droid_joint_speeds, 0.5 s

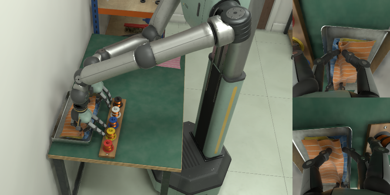R joints 25 -8 -14 68 -24 -94 -116, 575 -51 41, 0 0 -100, -91 41 0, 26, tips 0 -34 145, 23 74 146, 0 9 147, -23 74 147. L joints 75 -4 -129 25 -54 27 -71, 671 112 42, 2 -5 -100, 91 -41 4, 3, tips 0 10 145, 23 -103 129, 0 -11 147, -23 -102 129. Torso joints 848. Base. Camera 769 1154 1294, -25 -66 -71, -95 32 4

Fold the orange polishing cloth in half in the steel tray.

[0.03, 0.00, 0.01, -0.03, 0.00, 0.00, -0.01, 0.79, 0.000, 0.000, 0.000, 0.000, 0.000, 0.000, 0.000, 0.000, 0.000, 0.000, 0.000, 0.000, 0.00, 0.00, 0.00, 0.00, 0.00, 0.00, 0.00, 1.00, 0.000, -0.013, 0.000, 0.000, 0.000, 0.000, 0.000, 0.013, 0.001, 0.000, 0.000, 0.000, 0.000, 0.000, 0.000, 0.000]
